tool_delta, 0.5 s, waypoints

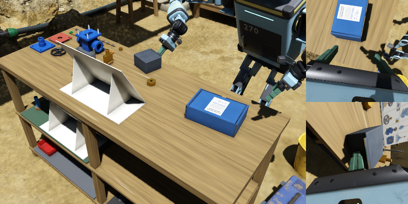R 33 879 1500, -60 66 -45, -53 -75 -40, 0. L 503 754 988, -50 86 11, 52 20 83, 110. Base. Camera 924, 0 63 78, 100 -1 0

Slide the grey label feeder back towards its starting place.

R502497493500500500515 L499499501500500500500 B500500500
